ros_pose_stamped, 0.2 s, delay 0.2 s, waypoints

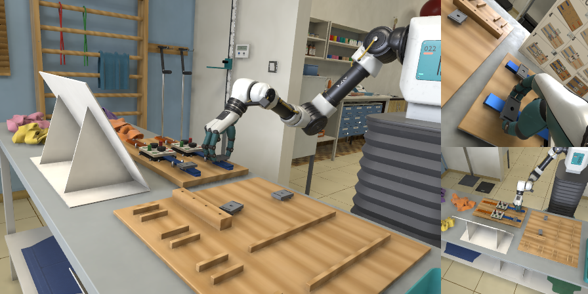R 517 -389 53, 0 1 -100, 100 0 0, 45, tips 14 16 125, 23 76 125, 6 76 125, -10 42 56, -22 41 51. Base. Camera 1134 333 315, -63 -74 -24, -77 63 7
pose: {position: {x: 0.5167, y: -0.3886, z: 0.0531}, orientation: {x: -0.707, y: -0.707, z: -0.003, w: 0.005}}
gripper: {position: 0.0452}
thumb: {thumb_x: 0.0145, thumb_y: 0.0159, thumb_z: 0.1245}
index: {index_x: 0.0234, index_y: 0.0759, index_z: 0.1253}
middle: {middle_x: 0.0063, middle_y: 0.0762, middle_z: 0.1250}
ring: {ring_x: -0.0099, ring_y: 0.0422, ring_z: 0.0562}
little: {little_x: -0.0215, little_y: 0.0413, little_z: 0.0509}
base: {forward: 0.0000, left: 0.0000, turn_left: 0.000}

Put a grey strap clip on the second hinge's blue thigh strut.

pose: {position: {x: 0.5170, y: -0.3888, z: 0.0480}, orientation: {x: -0.708, y: -0.706, z: 0.001, w: 0.001}}
gripper: {position: 0.0309}
thumb: {thumb_x: 0.0165, thumb_y: 0.0309, thumb_z: 0.1225}
index: {index_x: 0.0227, index_y: 0.0679, index_z: 0.1242}
middle: {middle_x: 0.0060, middle_y: 0.0689, middle_z: 0.1232}
ring: {ring_x: -0.0099, ring_y: 0.0428, ring_z: 0.0556}
little: {little_x: -0.0212, little_y: 0.0413, little_z: 0.0508}
base: {forward: 0.0002, left: 0.0000, turn_left: 0.000}
